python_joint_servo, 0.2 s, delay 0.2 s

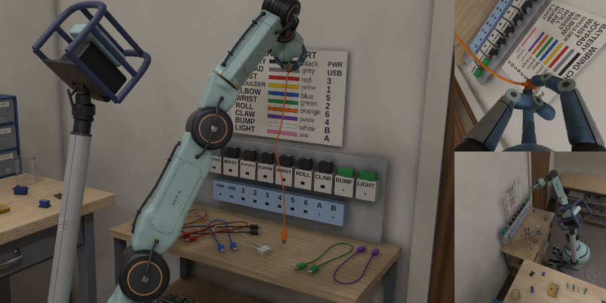R joints 45 11 18 52 98 -30, 502 -118 546, 75 23 -62, 60 18 78, 21, tips 0 28 102, 13 3 142, -13 2 142. Torso joints 48. Base. Camera -942 -800 652, 83 51 -22, 53 -85 1
arm.servo_j([0.781, 0.200, 0.320, 0.909, 1.716, -0.521])
arm.gripper.move(0.021)
arm.move_thumb(0.000, 0.028, 0.102)
arm.move_index(0.013, 0.003, 0.142)
arm.move_middle(-0.013, 0.002, 0.142)
torso.move(0.048)
base.move(0.000, 0.000, 0.000)

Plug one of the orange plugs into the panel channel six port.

arm.servo_j([0.781, 0.201, 0.319, 0.909, 1.717, -0.520])
arm.gripper.move(0.006)
arm.move_thumb(0.000, 0.029, 0.102)
arm.move_index(-0.004, 0.000, 0.132)
arm.move_middle(0.005, 0.001, 0.133)
